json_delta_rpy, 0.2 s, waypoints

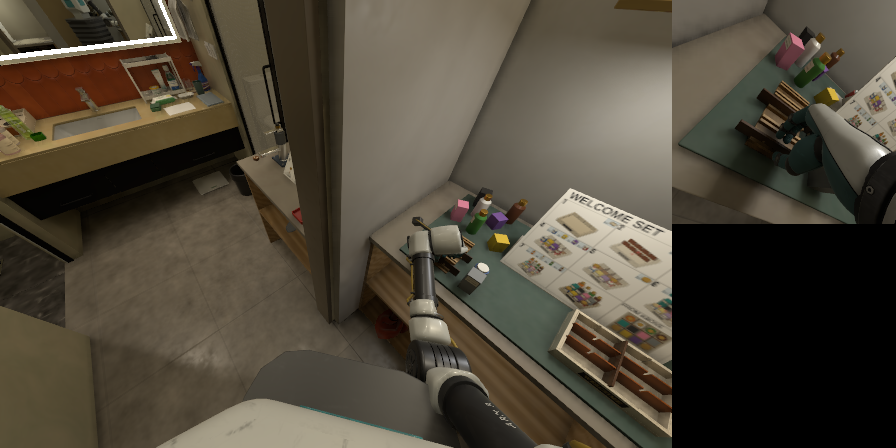R 568 -257 52, 0 0 -100, 77 -64 0, 20, tips 15 30 125, 24 64 125, 7 64 126, -10 40 66, -22 39 59. Base. Camera 70 13 717, 65 13 -75, 20 -98 0

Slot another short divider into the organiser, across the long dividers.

{"arm": {"position": {"x": 0.1, "y": -0.1, "z": 0.1}, "grip": 0.09, "thumb": {"thumb_x": 0.0, "thumb_y": 6.0, "thumb_z": 0.0}, "index": {"index_x": 0.0, "index_y": -4.0, "index_z": 1.0}, "middle": {"middle_x": 0.0, "middle_y": -6.0, "middle_z": 0.0}, "ring": {"ring_x": -0.1, "ring_y": 0.2, "ring_z": -0.7}, "little": {"little_x": 0.2, "little_y": 0.1, "little_z": 0.0}}}
